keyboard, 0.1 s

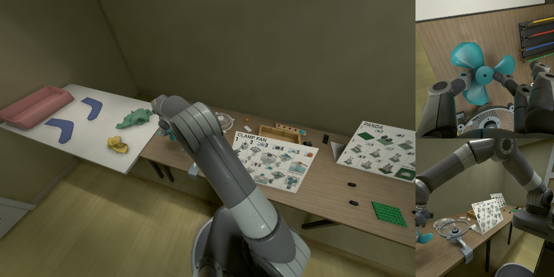R -246 689 604, -12 95 30, 56 -18 81, 34, tips 0 -30 176, 30 102 173, 0 27 178, -30 98 175. Base. Camera 851, 0 79 61, 100 0 0

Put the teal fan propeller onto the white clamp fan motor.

> d16 r13 s7 x15 thumb 0 2 -1 index 0 -2 0 middle 0 -4 -2 ring 0 -1 0
